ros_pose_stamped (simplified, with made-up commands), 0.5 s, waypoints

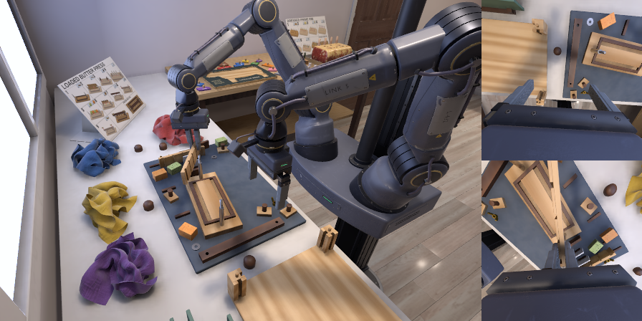R 493 -253 989, -6 6 -100, 83 -55 -9, 11. L 438 79 1041, 0 0 -100, 0 -100 0, 110. Base. Camera 743 493 1486, -40 -71 -58, -88 48 2
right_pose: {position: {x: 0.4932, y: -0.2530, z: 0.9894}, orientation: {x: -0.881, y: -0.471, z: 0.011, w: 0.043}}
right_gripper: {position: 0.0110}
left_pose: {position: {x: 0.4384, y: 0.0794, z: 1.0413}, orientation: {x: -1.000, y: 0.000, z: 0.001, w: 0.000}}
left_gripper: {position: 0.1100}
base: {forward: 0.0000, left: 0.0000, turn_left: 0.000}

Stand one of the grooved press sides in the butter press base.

right_pose: {position: {x: 0.5149, y: -0.2152, z: 0.9406}, orientation: {x: -0.752, y: -0.656, z: 0.030, w: 0.055}}
right_gripper: {position: 0.0000}
left_pose: {position: {x: 0.4385, y: 0.0797, z: 1.0412}, orientation: {x: -1.000, y: 0.000, z: 0.000, w: 0.000}}
base: {forward: 0.0001, left: 0.0001, turn_left: 0.000}
